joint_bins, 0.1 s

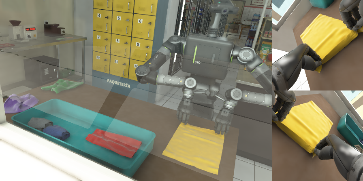R joints 56 22 -91 119 23 -91 86, 336 7 835, -9 -2 -100, 98 16 -9, 0, tips 20 48 121, 20 58 127, 5 47 122, -13 47 122, -27 49 109. L joints 22 54 -53 132 22 -76 56, 335 189 835, -8 1 -100, -98 15 8, 0, tips 15 -38 124, 21 -50 125, 5 -47 126, -12 -47 122, -28 -49 110. Torso joints 332. Base. Camera 1489 221 1463, -83 -40 -38, -46 88 9

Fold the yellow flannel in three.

128 128 128 127 127 129 128 0 128 128 128 128 128 128 128 128 128 128 128 128 128 128 128 127 128 127 128 124 128 129 0 128 128 128 128 128 128 128 128 128 128 128 128 128 128 128 128 128 128 128
